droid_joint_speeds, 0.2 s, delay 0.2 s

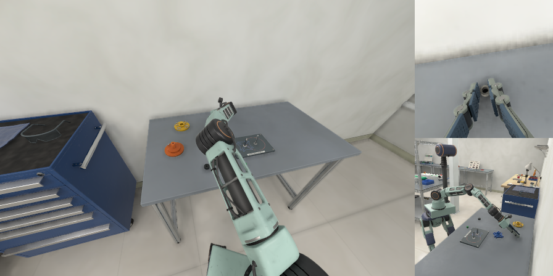R joints 138 -72 126 59 -74 -42 -74, 822 338 27, 62 47 -63, 61 -79 1, 18. Torso joints 281. Base. Head 15 42. Camera 1 156 575, 72 19 -66, 25 -97 0

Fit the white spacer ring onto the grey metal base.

[-0.04, 0.10, -0.08, 0.05, -0.08, -0.08, 0.09, 1.00, 0.000, 0.000, 0.000, 0.00, 0.00, 0.00]
